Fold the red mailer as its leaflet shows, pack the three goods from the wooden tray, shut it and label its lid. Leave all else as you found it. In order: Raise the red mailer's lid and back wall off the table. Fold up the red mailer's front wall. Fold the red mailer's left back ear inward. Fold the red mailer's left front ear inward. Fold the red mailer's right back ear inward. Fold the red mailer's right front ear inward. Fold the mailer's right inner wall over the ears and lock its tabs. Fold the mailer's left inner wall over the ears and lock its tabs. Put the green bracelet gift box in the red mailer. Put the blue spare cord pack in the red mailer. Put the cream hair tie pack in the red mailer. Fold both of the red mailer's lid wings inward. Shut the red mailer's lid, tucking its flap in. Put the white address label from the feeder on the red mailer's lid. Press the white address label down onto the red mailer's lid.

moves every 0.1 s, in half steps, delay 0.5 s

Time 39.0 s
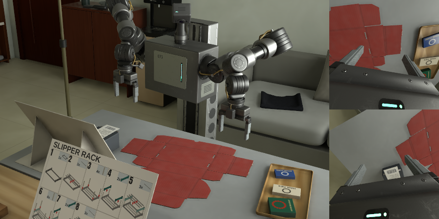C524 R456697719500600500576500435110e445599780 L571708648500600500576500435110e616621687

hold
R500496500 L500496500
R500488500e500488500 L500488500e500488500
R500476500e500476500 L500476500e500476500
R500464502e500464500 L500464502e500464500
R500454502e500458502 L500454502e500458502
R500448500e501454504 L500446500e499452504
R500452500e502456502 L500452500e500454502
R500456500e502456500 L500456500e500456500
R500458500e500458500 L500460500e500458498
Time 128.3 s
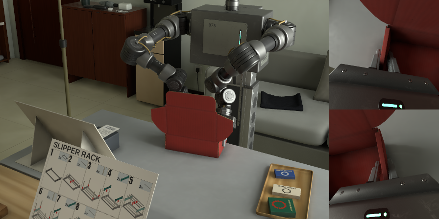C524 R508737692485589458405499532020e465642724 L562733671489585449407510536019e578632663

L520506489499498494500
L511506492497500491500
hold
L503508494495500491500
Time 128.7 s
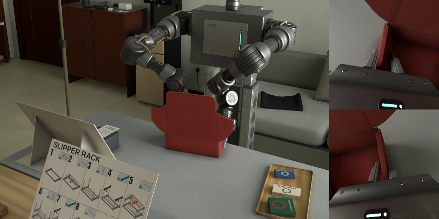C524 R508737692485589458405499532020e465642724 L559735672481586453406499535035e583634660

L505508495496500487500
L507508493493500481500
L510510491490500474500
L512512490490498472500
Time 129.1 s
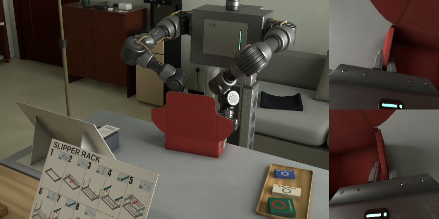C524 R508737692485589458405499532020e465642724 L562735671484587453406501535009e583633659

L512512490490498474500
hold
hold
L510516491495496483507
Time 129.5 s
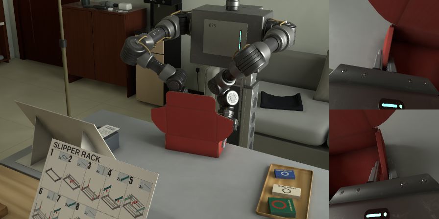C524 R508737692485589458405499532020e465642724 L562735671485587452407503535009e582633660

L510520491
L510524491
L508526491
L506526491
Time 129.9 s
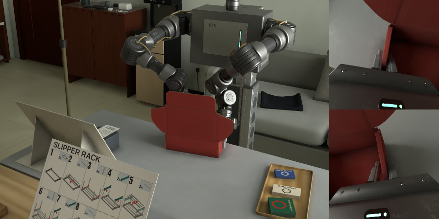C524 R508737692485589458405499532020e465642724 L562735671490586450407510536012e579634662

L504530490495498495496
L504534490
L504538490492496497500
hold
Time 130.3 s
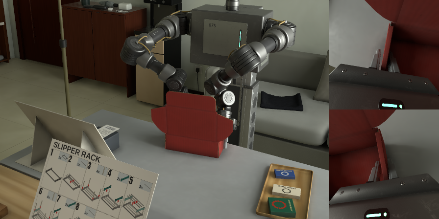C524 R508737692485589458405499532020e465642724 L563736671494587450408514536020e579634663

hold
hold
hold
R489514492492502513510 L502518488489494506513
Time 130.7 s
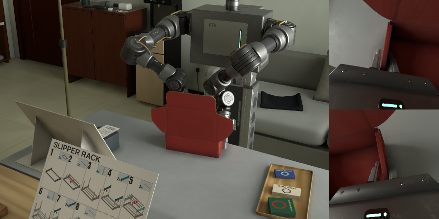C524 R508737692485589458405499532020e465642724 L563737671494588452408514537017e579635662

R483502495494504521515 L500504490492492513518
R487490494492504515500 L497492491492492515500e485496508
R495476491488502502500 L495480491493496515500e488482510
R499458496489502494500 L494460497494498511500e492468501
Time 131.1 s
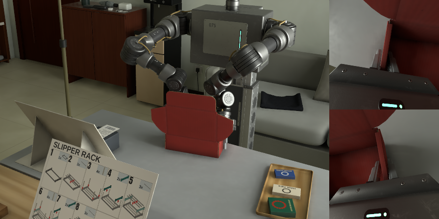C524 R508737692485589458405499532020e465642724 L563737672495588454409514538017e580635661

R501440504493500495500e494448497 L495438507499500508500e498452498
R507422530e524410480 L498420534511506506500e511430494
R509416554501502496510e541378472 L505410556523508506540e533414481
R491430557508512477500e465390527 L527416543530500503540e566412468
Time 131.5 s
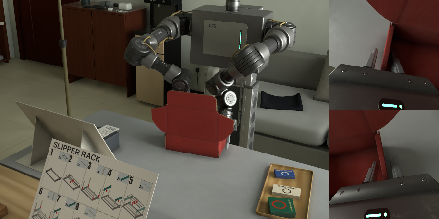C524 R507736692477588458406492534035e470641720 L563736671490588454406507535035e582634660

R470454550515522456500e367440606 L550432514529490497540
R453474539518528440500e317490669 L563454486526482490540
R447486530519530432500 L567472462523478485532
R448490522520532428500 L574488443519476485500
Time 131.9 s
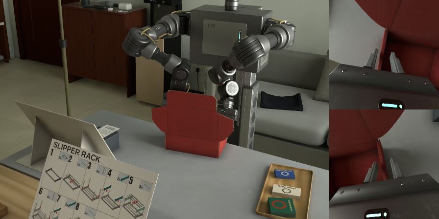C524 R507723695481587454406497534035e470630719 L562722675484589458407500537035e582623660

R450484508523536423500 L574496419511486492500
R448474496530540416500 L569504398504500503500
R445466477535542410500 L560508382499508508500e665518484
R450460461539542411500 L552510381496512510500e648518500
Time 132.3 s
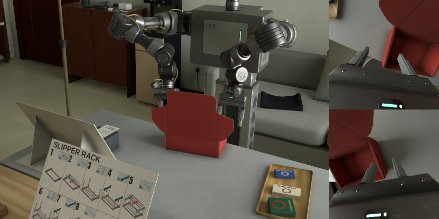C524 R501713705502594465415521549045e452616735 L572710677489596474404497529090e599608652

R455456450543540412500 L548510378496512510500
R464456448543538412500 L546510378496512512500e623540516
R473458445545536410500 L545510376494510509500e603548517
R481464442549532411500 L541512375492508509500e570536516
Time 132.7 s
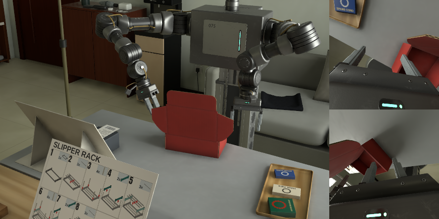C524 R490709706546586476452547574045e431623770 L586709659494598480403498523100e629607645

R488466439549530411500 L527514373491500505500
R489468442549530413500 L511516368488492500500
R490478460534520439500 L499518368485486495500
R495492483515510472500 L495520368485482495500
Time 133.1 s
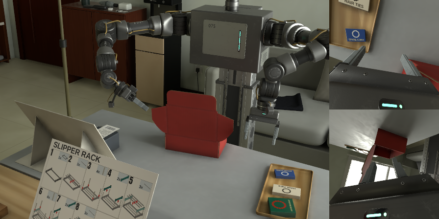C524 R481700696583551477504534594045e430632773 L596711634485597479405492530100e657612647

L495520368485482495500
L498520366484482497500e414530482
L496518376485484495500
L492516387487486496500
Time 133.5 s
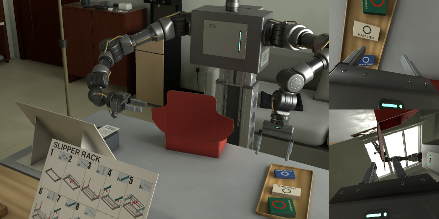C524 R478693684594502467533486593045e437657769 L602714603485594471404493528100e661619647

L490514421488490498500
L492508452492494499500
L495504479496496499500
hold
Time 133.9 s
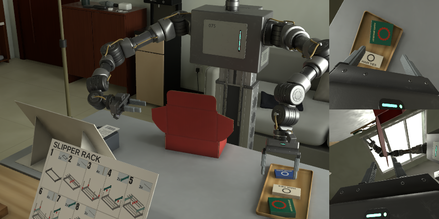C524 R478692683594500465534485593045e437658769 L602718576492591460401498516100e645625644

hold
hold
hold
hold
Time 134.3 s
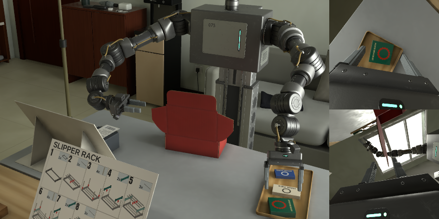C524 R478693683594500466534485593045e437658769 L602720564495589456401500511100e636631643

hold
L499498504
L501498504
hold
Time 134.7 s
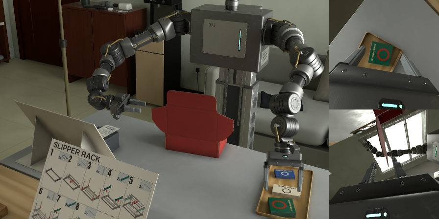C524 R478693683594500466534485593045e437658769 L601720564495589455401500511100e634631643

hold
hold
L504534501
L508566501
L508584501
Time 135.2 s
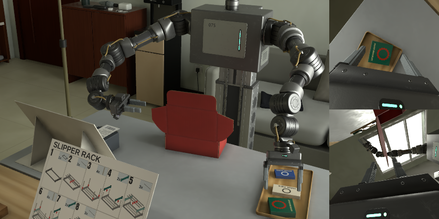C524 R478693683594500466534485593045e437658769 L601720565495589455401500511100e635631643

L502572498500500500497
L500556500
R500500502 L498538502
L500518500498500500497
hold
